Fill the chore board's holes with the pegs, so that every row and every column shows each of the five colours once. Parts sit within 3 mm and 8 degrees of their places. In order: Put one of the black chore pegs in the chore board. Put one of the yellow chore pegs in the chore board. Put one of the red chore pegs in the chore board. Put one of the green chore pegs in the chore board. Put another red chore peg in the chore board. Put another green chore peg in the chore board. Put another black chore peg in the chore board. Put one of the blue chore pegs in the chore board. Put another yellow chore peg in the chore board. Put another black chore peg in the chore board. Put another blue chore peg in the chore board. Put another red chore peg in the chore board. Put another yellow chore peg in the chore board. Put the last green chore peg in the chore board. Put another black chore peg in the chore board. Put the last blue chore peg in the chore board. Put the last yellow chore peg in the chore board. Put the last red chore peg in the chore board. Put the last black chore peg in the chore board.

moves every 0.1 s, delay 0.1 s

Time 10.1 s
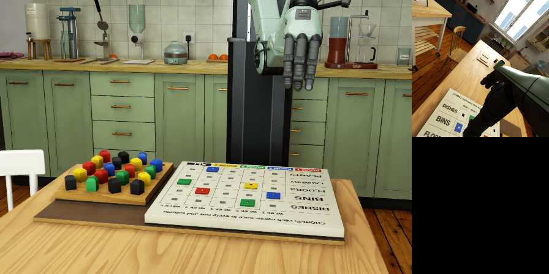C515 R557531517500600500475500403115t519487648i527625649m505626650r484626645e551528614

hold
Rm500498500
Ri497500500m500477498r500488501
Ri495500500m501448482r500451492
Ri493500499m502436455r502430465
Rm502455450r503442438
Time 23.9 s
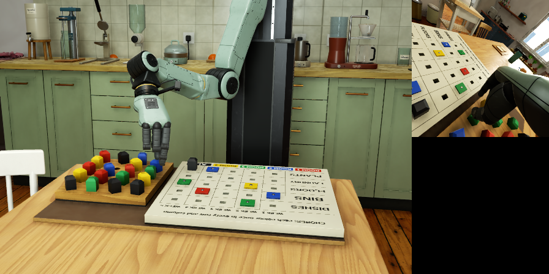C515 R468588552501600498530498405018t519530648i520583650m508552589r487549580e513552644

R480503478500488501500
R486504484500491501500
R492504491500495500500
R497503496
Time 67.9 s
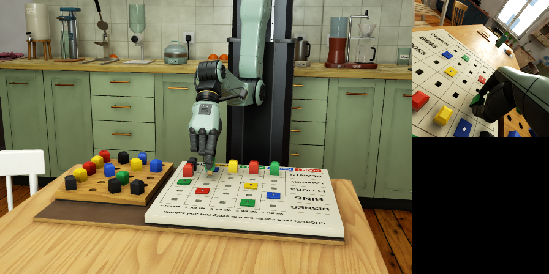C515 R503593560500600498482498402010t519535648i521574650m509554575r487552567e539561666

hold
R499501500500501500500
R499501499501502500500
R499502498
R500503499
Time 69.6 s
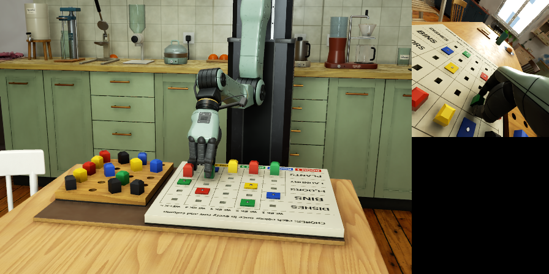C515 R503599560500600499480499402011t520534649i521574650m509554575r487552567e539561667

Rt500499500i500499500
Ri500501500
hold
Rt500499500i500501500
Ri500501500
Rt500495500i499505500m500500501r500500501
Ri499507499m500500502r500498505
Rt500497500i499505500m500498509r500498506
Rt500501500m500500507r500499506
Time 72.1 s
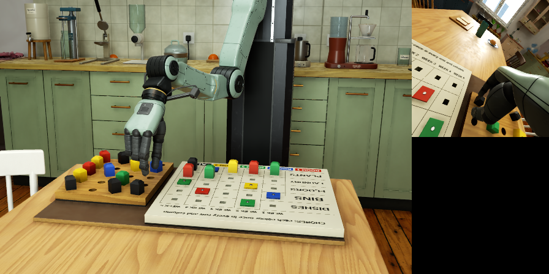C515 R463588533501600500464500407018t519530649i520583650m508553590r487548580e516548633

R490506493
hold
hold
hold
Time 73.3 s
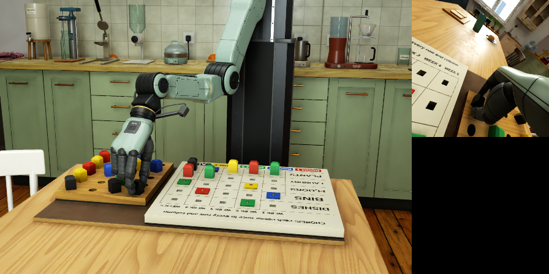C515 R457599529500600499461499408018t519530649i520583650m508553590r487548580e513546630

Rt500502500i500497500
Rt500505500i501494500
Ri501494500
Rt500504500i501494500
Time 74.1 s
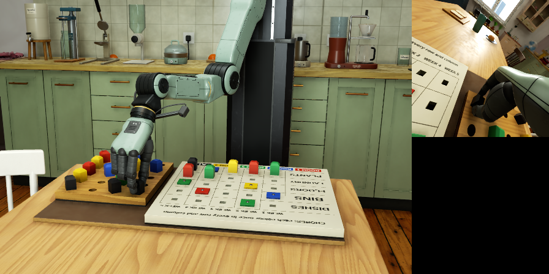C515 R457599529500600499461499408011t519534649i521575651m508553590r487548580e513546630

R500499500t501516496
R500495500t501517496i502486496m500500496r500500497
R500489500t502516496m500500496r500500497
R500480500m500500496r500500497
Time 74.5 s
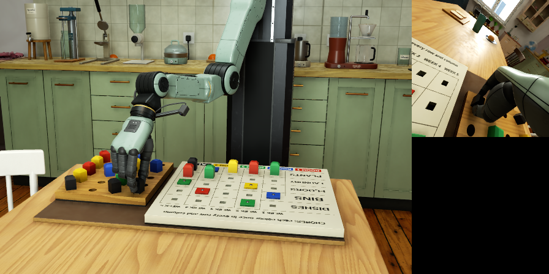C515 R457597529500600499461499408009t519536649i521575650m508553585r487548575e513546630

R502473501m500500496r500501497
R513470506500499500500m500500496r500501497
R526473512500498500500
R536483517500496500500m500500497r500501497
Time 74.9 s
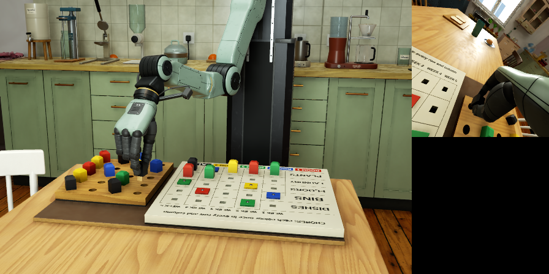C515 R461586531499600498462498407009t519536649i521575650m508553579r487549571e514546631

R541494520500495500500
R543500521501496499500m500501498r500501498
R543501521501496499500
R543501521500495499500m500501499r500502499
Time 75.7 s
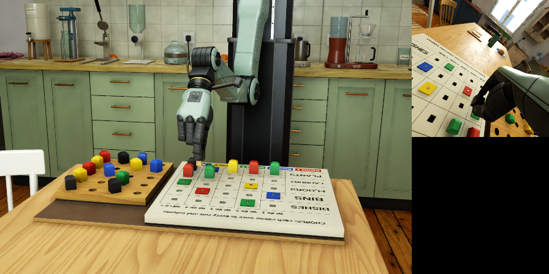C515 R498583548499600498475498403009t519536649i521575650m508554576r487552568e532558652

R543505520500496499500
R536514517500496500500
R526522513
R514523507501498499500
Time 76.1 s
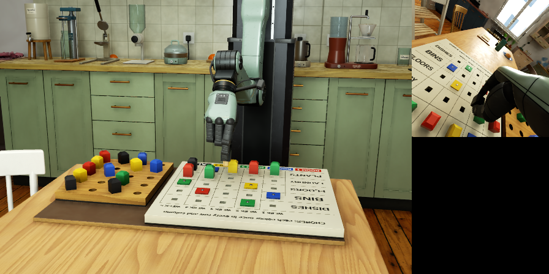C515 R515587556499600498481497402009t519536649i521575650m508554576r487552568e540561664

R504518502
R500510500500500499500
R500504500
hold
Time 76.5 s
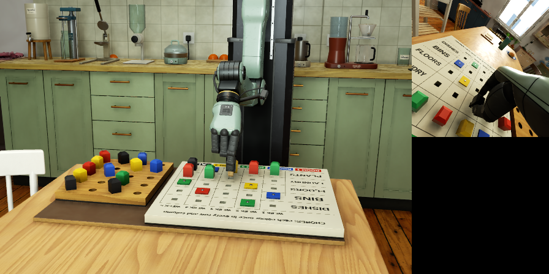C515 R517593558500600498481498402009t519536649i521575650m508554576r487552568e541562668

R500501500
hold
hold
hold
R500500500
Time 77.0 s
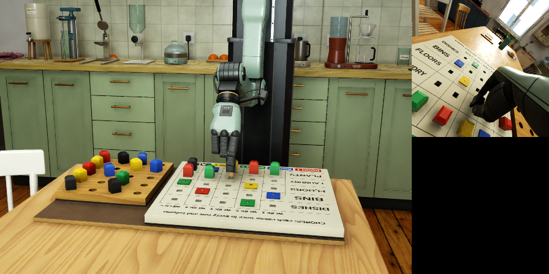C515 R517594558500600498481498402009t519536649i521575650m508554576r487552568e541562668

R500501499501500500500
R500503499
R500504499
R500504500
R500504501
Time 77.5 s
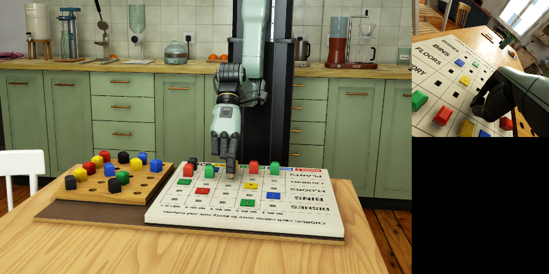C515 R517595557500600499481499402009t519536649i521575650m508554576r487552568e541562668

R500505501
R500505500
R500504499
R500504500
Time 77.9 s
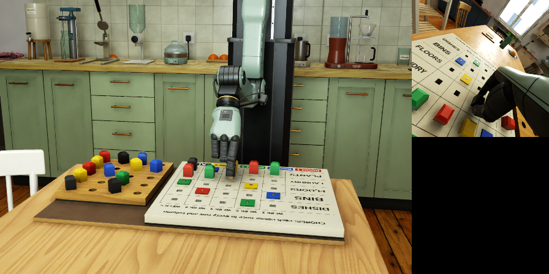C515 R517597557500600499481499402009t519536649i521575650m508554576r487552568e541562668

R500504500
R500504500
R500503500
hold
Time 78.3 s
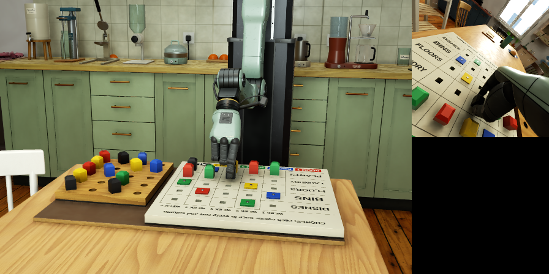C515 R517599557500600499481499402009t519536649i521575650m508554576r487552568e542562669

hold
Rt502511497i502489497
Rt501504499i501496499
Rt500499500i500501500
hold
Rt500499500
Rt500499500i500501500
Rt500497500i499503500
Rt500494500i499507500m500499503r500498503
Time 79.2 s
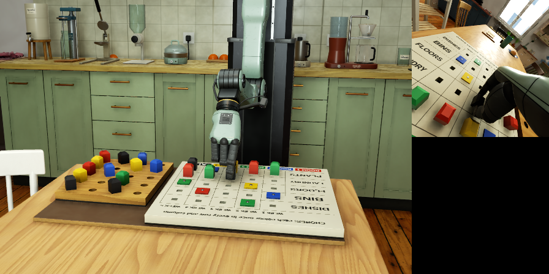C515 R517599557500600499481499402013t519533649i521577650m508554576r487552568e542562669

Rt500496500i499505500m500497505r500497507
Rt500499500m500499509r500497508
Rm500501506r500499507
R500496500m500500504r500499505
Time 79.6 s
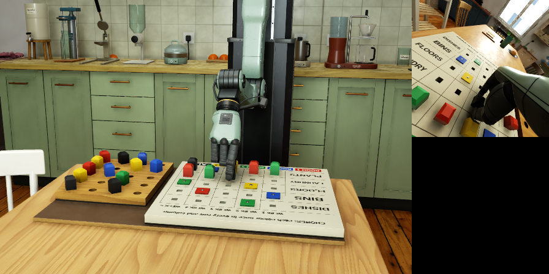C515 R517599557500600499481499402019t519529649i520583650m508552583r487549575e542562669

R500490500m500500503
R500482500r500500502
R497477501500501500500m499500503
R482479505500504500500m499500503
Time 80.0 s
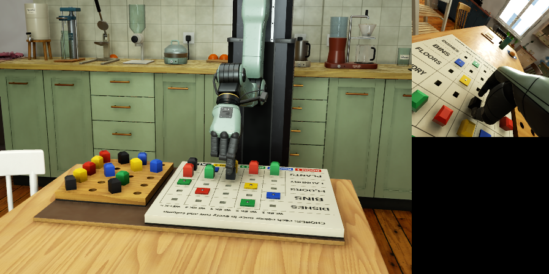C515 R517593557500600499481499402018t519530649i520583650m508552587r487548579e541562668

R466485509500507500500
R457492512500509500500m500501501
R454498513501510500500
R454500513501511500500
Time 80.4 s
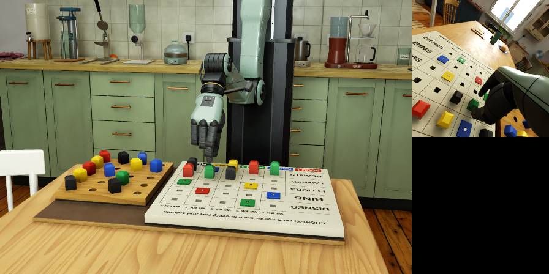C515 R502588562500600499470499405019t519530649i520583650m508552589r487549580e540561666

R454500513500511501500
R454500513500510501500
R454500513500510501500
R456502513500510501500
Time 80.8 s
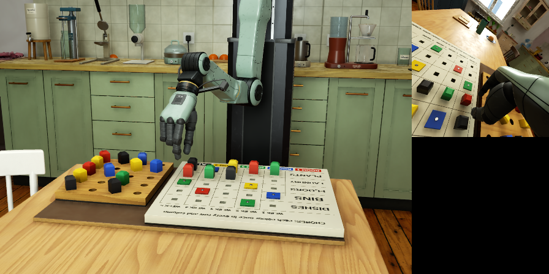C515 R481588568500600499455499410019t519530649i520583650m508552589r487549580e536561665

R460503511500509501500
R471505508500506501500
R483507505500504501500
R492504502
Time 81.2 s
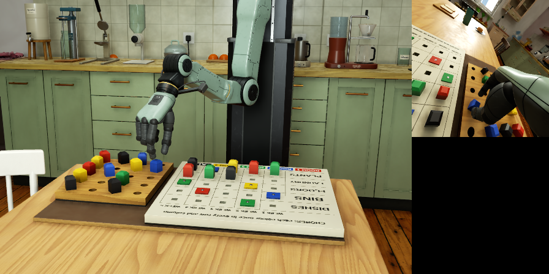C515 R466590572500600498446499416019t519530649i520583650m508552589r487549580e532560663

R498501500
hold
hold
hold
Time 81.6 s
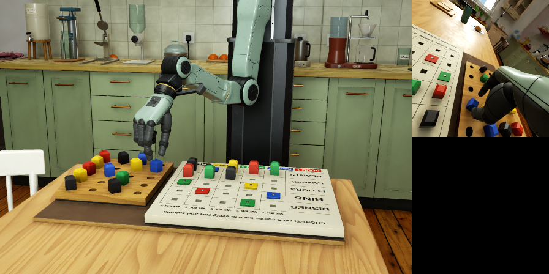C515 R465590572499600498445498417019t519530649i520583650m508552589r487549580e532560663

R500508500
R500516500
R500519500
R500517500
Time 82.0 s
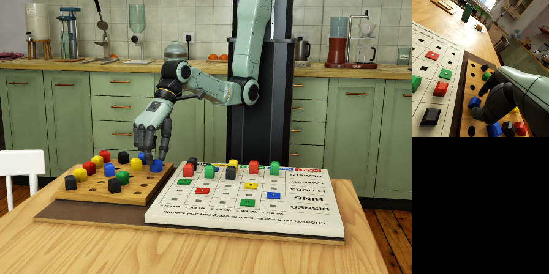C515 R465595572499600498445498417019t519530649i520583650m508552589r487549580e533560663

R501511500
hold
hold
hold
Rt500504500i500495500
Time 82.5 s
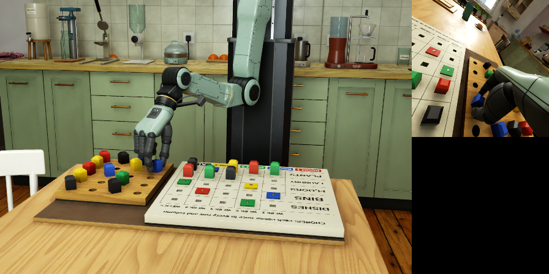C515 R465599572499600498445498417019t519530649i520583650m508552589r487549580e533561664

Rt500505500i501493500
Rt500505500i501493500
Rt500504500i501493500
Rt500499500i500498500
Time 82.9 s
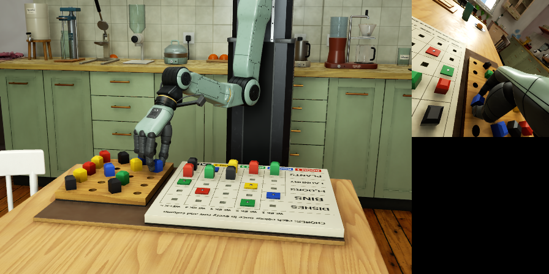C515 R465599572499600498445498417011t519534649i521577651m508552589r487549580e533561664

Rt501505499i501493498m500500499r500500499
Rt501512497i502488496m500500496r500500496
Rt501516496i502485495
R500498500t502516495m500500496r500500496
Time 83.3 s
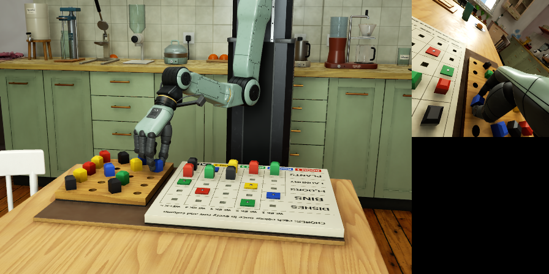C515 R465599572499600498445498417010t519535649i521574650m508553587r487549577e533561664

R500493500t502517495i502485495m500500496r500500497
R500485500m500500496r500500497
R500476500t502515496m500500496r500501497
R507471498501498500500
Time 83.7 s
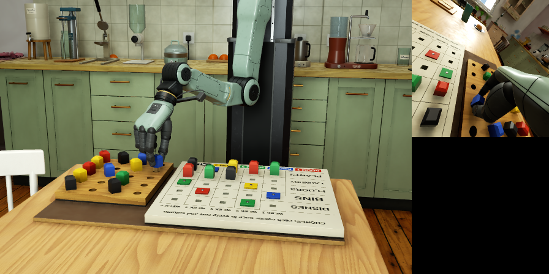C515 R465594572499600498445498417009t519536648i521574650m508553582r487549573e533561664

R521470495501496500500m500500496r500501497
R534477491500494500500
R543489489500493500500t502516496m500500497r500501497
R547497488500492499500m500501498
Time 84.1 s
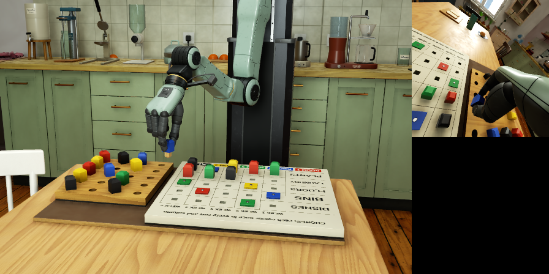C515 R476583569499600498450498413009t519535648i521574650m508553578r487550570e533560663

R549500488500491499500
R548500488500492499500m500501499r500501499
R548500488500492499500
R548500488500491499500
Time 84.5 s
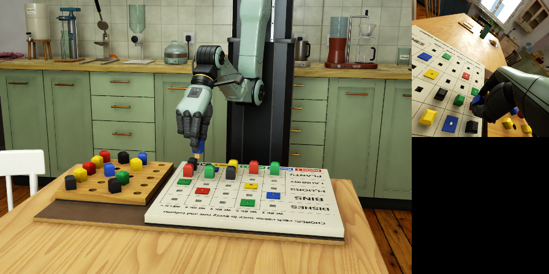C515 R497583564499600499461499408010t519535649i521574650m508554576r487551568e538561665

R548500488500492499500
R547501487500492499500
R548502487499492499500
R543508489499492499500
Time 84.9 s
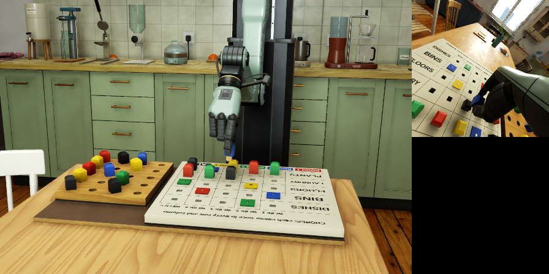C515 R519583558499600499473499404010t519535649i521574650m508554576r487552567e541561666

R535518492500494499500
R522523495500496499500
R509521498
R501515499
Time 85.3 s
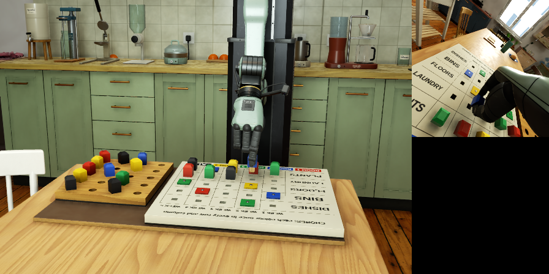C515 R532591555500600499481499402010t519535649i521574650m508554576r487552567e543561667

R499507500
hold
R500501500
hold
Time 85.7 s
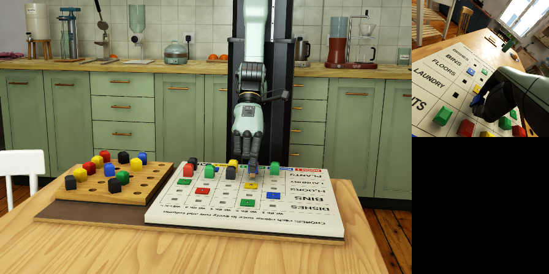C515 R532593555500600498481498402010t519535649i521574650m508554576r487552567e543562668

hold
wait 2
R499501499501501500500
R499502498502501500500
R500503499
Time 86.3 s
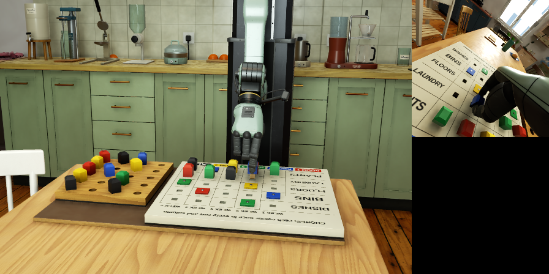C515 R532594555500600499480500402010t519535649i521574650m508554576r487552567e543562668

R500504500
R500505501
R500504500
R500504500
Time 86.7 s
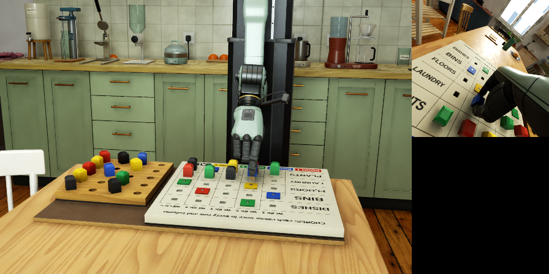C515 R532596555500600500480500402010t519535649i521574650m508554576r487552567e543562668

R500505500
R500505500
R500504500
R500504500
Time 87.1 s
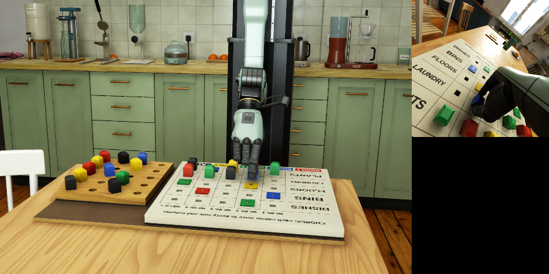C515 R532598555500600500480500402010t519535649i521574650m508554576r487552567e543562668

R500503500
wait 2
R500501500t501508498i501492498
Rt500499500i500499500
Ri500501500
hold
Rt500499500i500501500
